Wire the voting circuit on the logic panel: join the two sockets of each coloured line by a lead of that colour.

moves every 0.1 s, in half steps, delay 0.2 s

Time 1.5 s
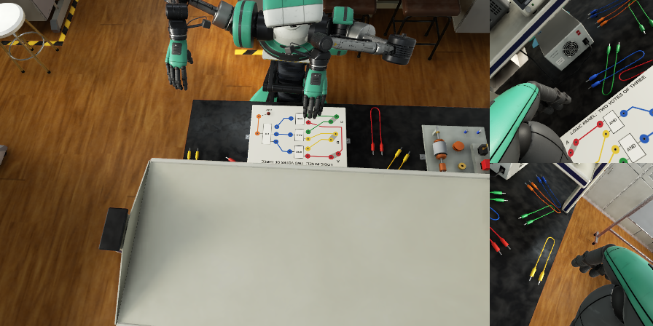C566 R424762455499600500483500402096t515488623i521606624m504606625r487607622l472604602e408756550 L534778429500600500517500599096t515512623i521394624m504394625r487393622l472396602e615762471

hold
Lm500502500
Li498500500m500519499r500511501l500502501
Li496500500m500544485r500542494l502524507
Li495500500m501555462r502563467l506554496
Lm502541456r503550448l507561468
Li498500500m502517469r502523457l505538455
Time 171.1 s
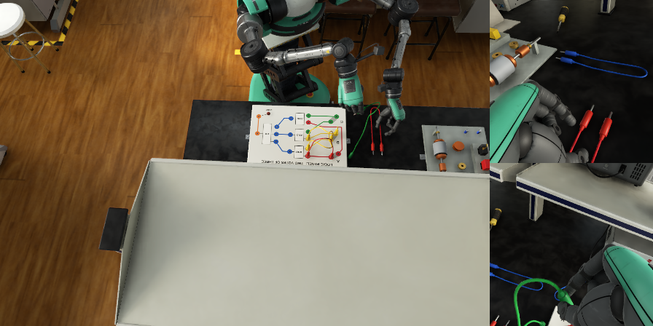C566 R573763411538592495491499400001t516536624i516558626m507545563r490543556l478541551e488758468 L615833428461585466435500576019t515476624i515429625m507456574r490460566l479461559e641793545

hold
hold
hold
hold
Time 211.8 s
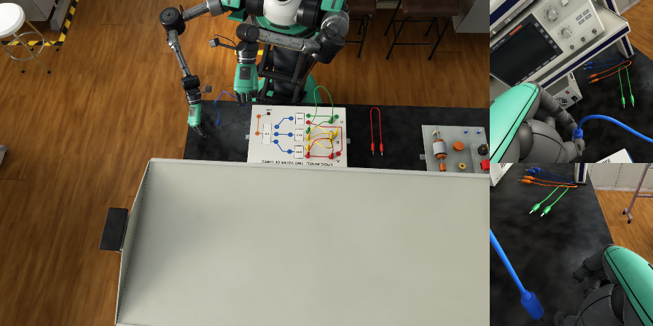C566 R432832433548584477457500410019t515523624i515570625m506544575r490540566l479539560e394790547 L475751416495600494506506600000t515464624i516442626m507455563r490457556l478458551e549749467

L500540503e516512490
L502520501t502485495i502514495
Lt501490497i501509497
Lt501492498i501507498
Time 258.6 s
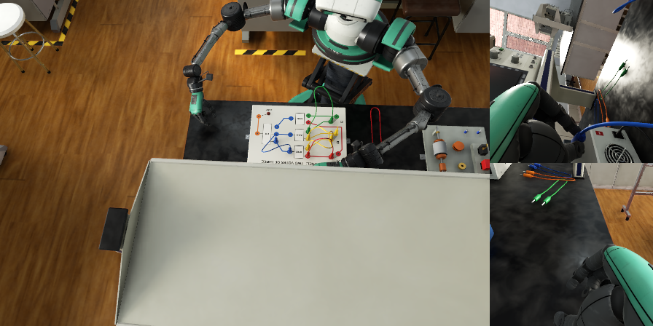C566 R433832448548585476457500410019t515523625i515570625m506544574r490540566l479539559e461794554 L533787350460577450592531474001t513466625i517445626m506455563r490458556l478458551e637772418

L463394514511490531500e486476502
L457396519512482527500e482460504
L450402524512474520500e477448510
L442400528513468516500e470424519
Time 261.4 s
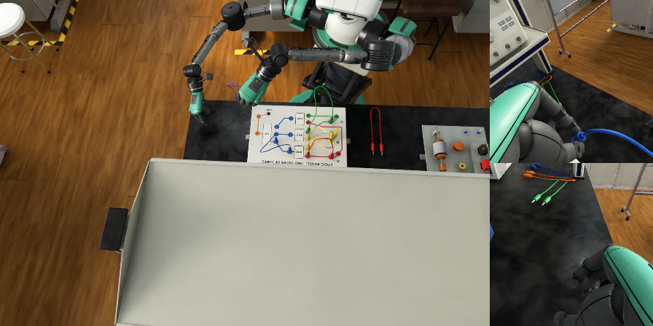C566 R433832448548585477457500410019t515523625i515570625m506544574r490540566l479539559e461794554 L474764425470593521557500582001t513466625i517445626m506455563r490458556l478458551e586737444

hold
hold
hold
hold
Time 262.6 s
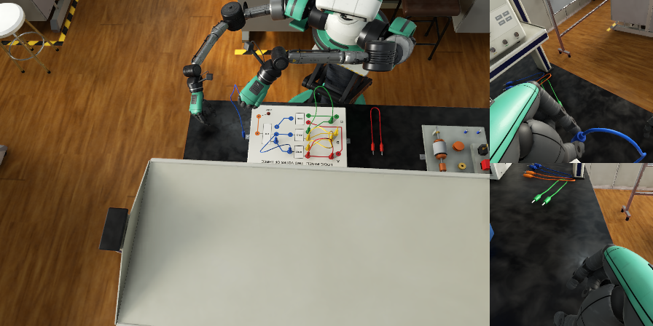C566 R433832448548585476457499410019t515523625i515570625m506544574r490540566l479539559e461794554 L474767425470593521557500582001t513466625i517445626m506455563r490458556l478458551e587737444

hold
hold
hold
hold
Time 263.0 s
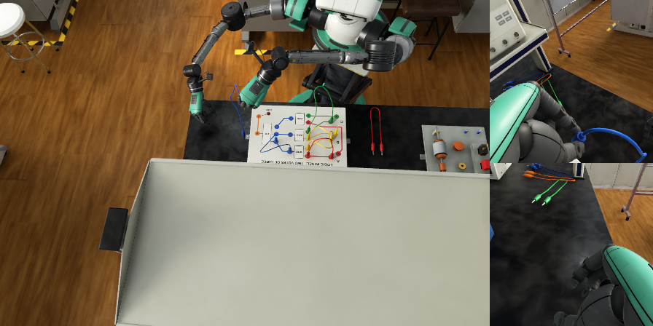C566 R433832448548585476457499410019t515523625i515570625m506544574r490540566l479539559e461794554 L474767425470593521557500582001t513466625i517445626m506455563r490458556l478458551e587737444

R514502496497500500500
R526504490496500499500
R542508485491500498500
R553510481488500499500
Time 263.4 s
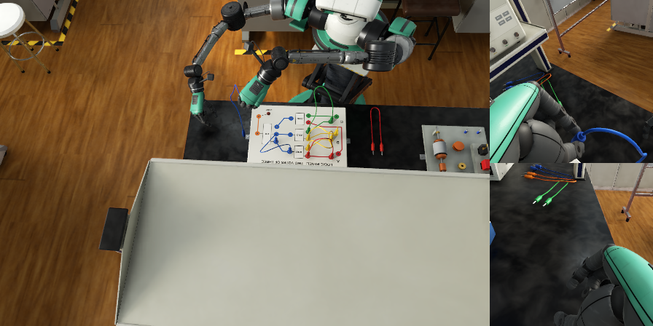C566 R435833447548584476457498410019t515523625i515570625m506544574r490540566l479539559e461794555 L474767425470593521557500582001t513466625i517445626m506455563r490458556l478458551e587737444

R570514476486500499500
R580516469484498498500e503508515
R583516469482498496500e503508510 Lt504480493r500499500
R575514473484500498500e503508505
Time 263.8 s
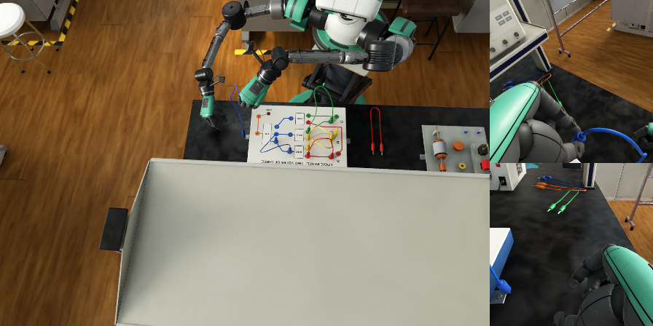C566 R447835442549582468457491410019t515523625i515570625m506544574r490540566l479539559e461796558 L474767425470593521557500582001t513466625i517445626m506455563r490458556l478458551e587737444

R561508477488500499500
R552502480493500499500
R541500484
R531496486
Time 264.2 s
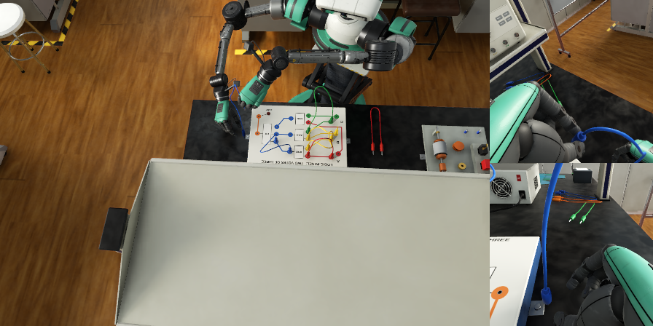C566 R461837436550577461457483411019t515523625i515570625m506544574r490540566l479539559e462798559 L475766425470593521557500582001t514466625i517445626m506455563r490457556l478458551e587736444

R516496492
R507498498
hold
hold
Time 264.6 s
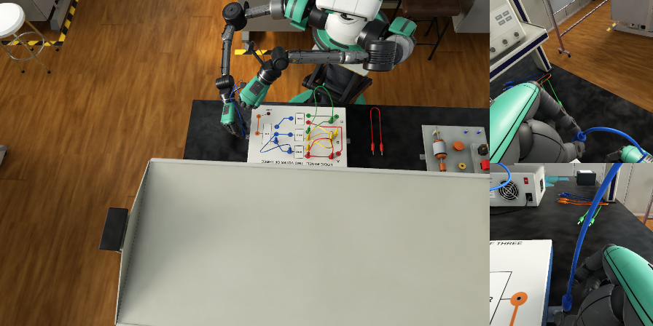C566 R467837434550577461457482411019t515523625i515570625m506544574r490540566l479539559e462798558 L474767425470593521557500582001t514466625i517445626m506455563r490457556l478458551e587736444

R499500504t500505500i500498500
R499502504t500507500i500496500
R499502504t500507500i500496500
Rt500506500i500496500
Rt500505500i500495500
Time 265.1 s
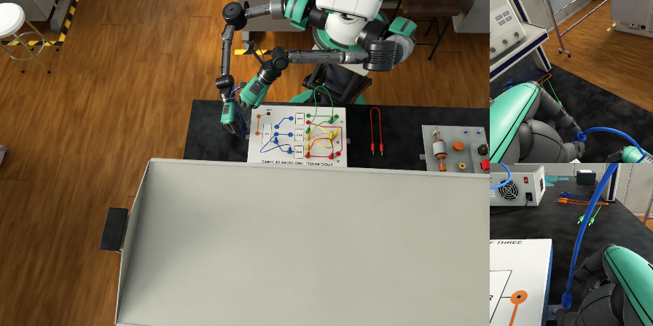C566 R467838435550577461457482411013t515528625i515568625m506544574r490540566l479539559e462798558 L474767425470593521557500582001t514466625i517445626m506455563r490457556l478458551e587736444

Rt500505500
Rt500505500i500495500
Rt500505500i500495500
Rt500505500i500495500
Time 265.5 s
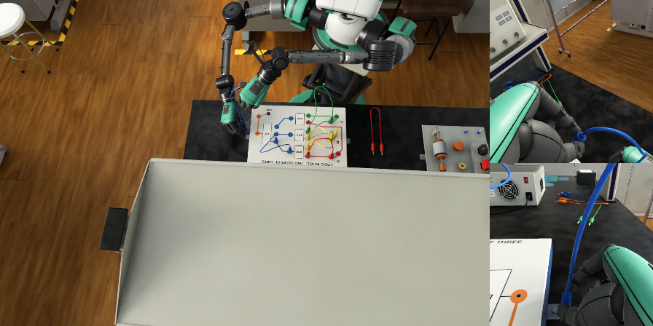C566 R466838435550577461457482411004t515534625i516563625m506544574r490540566l479539559e462798558 L474767425470593521557500582001t514466625i517445626m506455563r490457556l478458551e587736444

Rt500505498i500496498
Rt501511496i502490496m500500497r500500498l500500498
Rt502517493i503484494r500500497
Ri503484494m500500497l501500497
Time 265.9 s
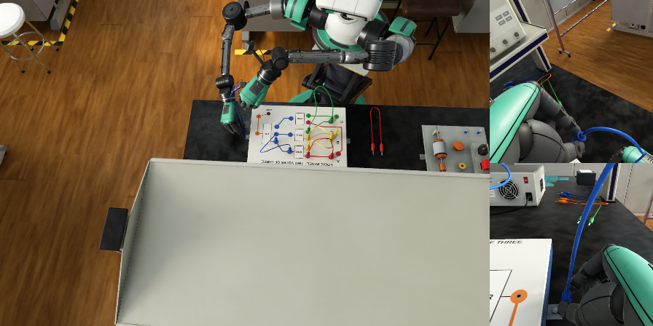C566 R466838435550577461457482411001t515536625i515561626m506544574r490540566l479539559e462798558 L475767425470593521557500582001t514466625i517445626m506455563r490457556l478458551e587736444

Rt501517494i502483494m500500497r500500497
Rt501516494m500500497r500500497l501501498
Ri503483494m500500497l500500498
R500496500m500500497r499500497l500500498 L501498498500498503500
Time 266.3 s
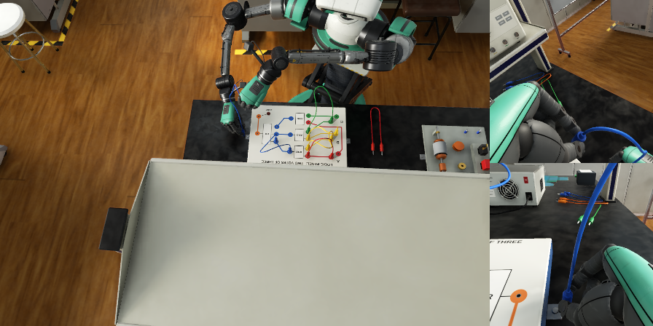C566 R466838435550577461457482411000t515538624i516560625m506544570r491540562l479539556e462798558 L474767425470593521557500582001t514466625i517445626m506455563r490457556l478458551e587736444

R500486500 L504500495501488506500
R500474500m500500497r500501497l500501498 L507500491500478510500
R495460496501500498500 L511500486499466517500
R490448490501500496500m500500497r500501498l500501498 L514502483498456522500e523482503
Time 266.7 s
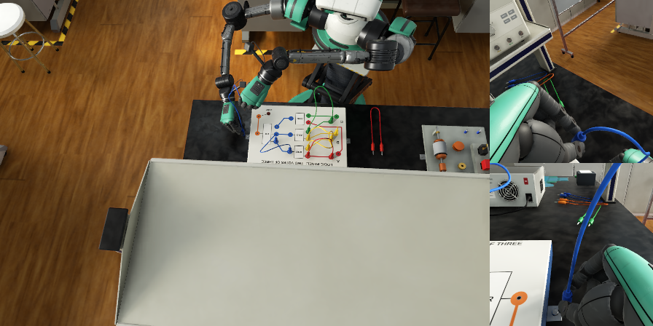C566 R466836435550577461457482411000t515538624i516560625m506544567r490540559l479540554e462798558 L475767424466592520552501585001t514466625i517445626m506455563r490457556l478458551e588736444

R476442476502502491500 L514504483500452523500e514492498
R462444465503504490500 L511504483500450523500e504502495
R457450464504504488500t502516494m500501499r500501499l500501499 L509502482500450523500e497502500
R464458469503502490500 L510504485500452523500e489504504
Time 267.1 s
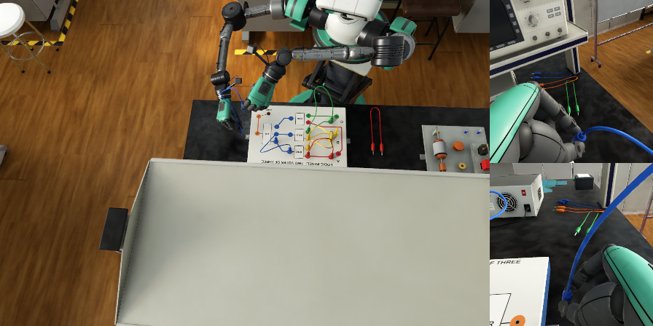C566 R463826431553575461456485412000t515538624i516560625m506544564r490541557l478541552e461796556 L477767420449586506523508597001t514466625i517445626m506455563r490457556l478458551e592733444

R475468477503502492500 L509504489500460520500e486508502
R482476484501502496500 L506502492499468514500e486506504
R492486491 L504500495499482507500
R497496498
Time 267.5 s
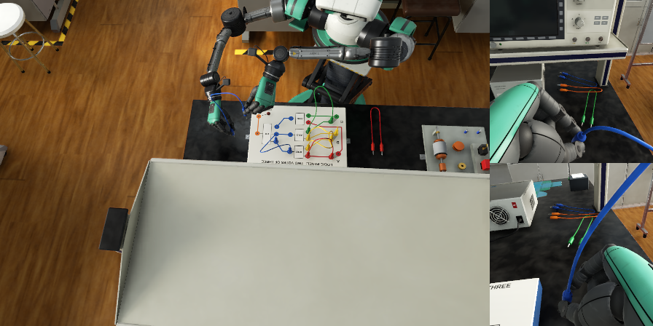C566 R456817425557572462453491412000t515538624i516560625m506545563r490542556l478542551e461795547 L478767416437577487490509599001t514466625i517445626m506455563r490457556l478458551e591733444

hold
hold
hold
B499499501
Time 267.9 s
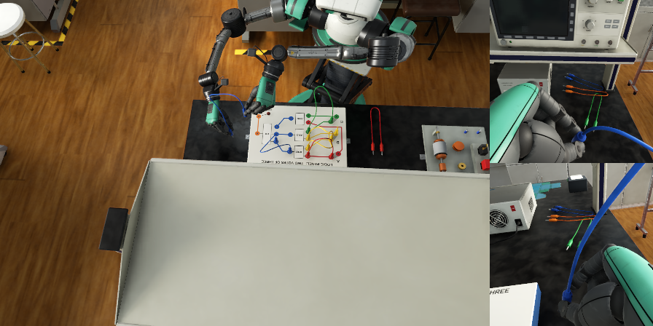C566 R455816425557572461453490412000t515538624i516560625m506545563r490542556l478542551e461794545 L478767416437576483485509598001t514466625i517445626m506455563r490457556l478458551e590734445

B491496508
B479491519
R503496505500500500500 B467485530
L506490512499500502500 B457480539
B450476545
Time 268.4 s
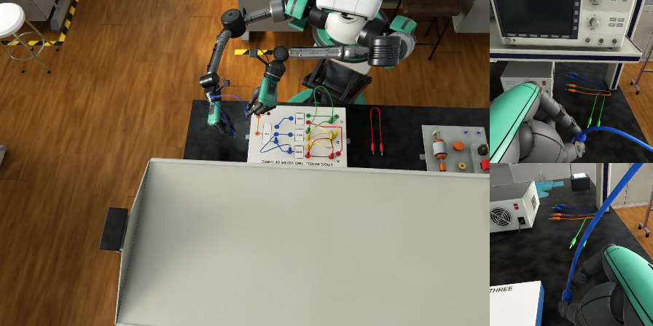C566 R458817424559572463455491411000t515538624i516560625m506545563r490542556l478542551e462794546 L481769416437576482483508598001t514466625i517445626m506455563r490457556l478458551e593734449

B447474549
B448475548
B453477544
B460481537
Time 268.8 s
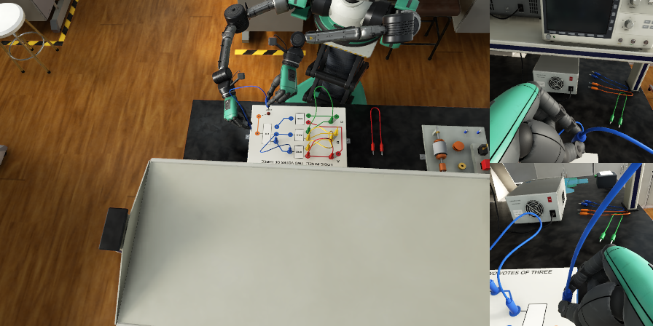C566 R477816432563572471467491406000t515538624i516560625m506545563r490542556l478542551e464794552 L501767426440575474471509595001t514466625i517445626m506455563r490457556l478458551e606734472

B471486528
R498502496 L499504494 B483493516
hold
hold
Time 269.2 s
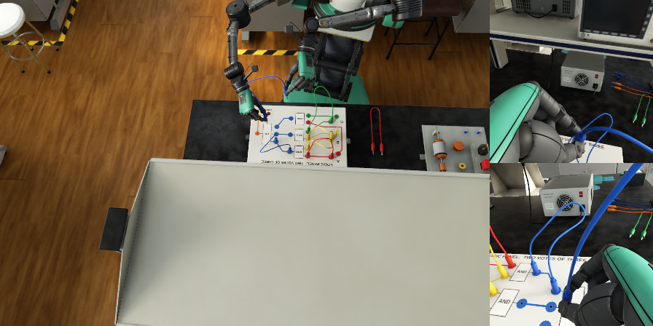C566 R492816440565572477477490403000t515538624i516560625m506545563r490542556l478542551e466794557 L516767437443575467460509591001t514466625i517445626m506455563r490457556l478458551e616734493

hold
hold
hold
hold
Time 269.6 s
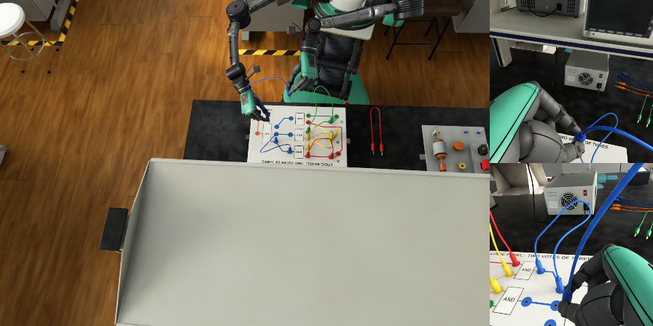C566 R493817439566572479478491403000t515538624i516560625m506545563r490542556l478542551e466794557 L517768436443576467459509591001t514466625i517445626m506455563r490457556l478458551e617734495

hold
hold
hold
Rt503516494r499501500
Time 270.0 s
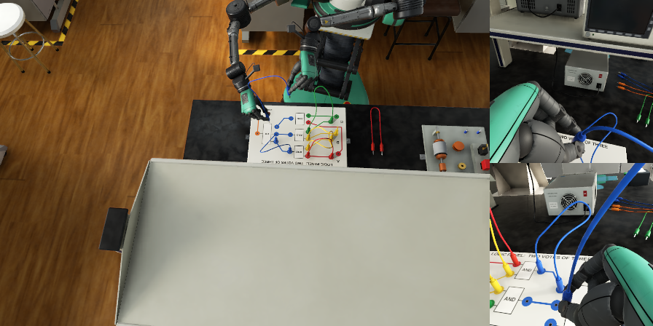C566 R493816439566572478478491403000t515538624i516560625m506545563r490542556l478542551e466794557 L517767437443575467459509591001t514466625i517445626m506455563r490457556l478458551e617734495

L499500502
R496498502 L491510498499498504500
R489500504 L482526494499494512500
R481500505501500498500 L467548490500490520500
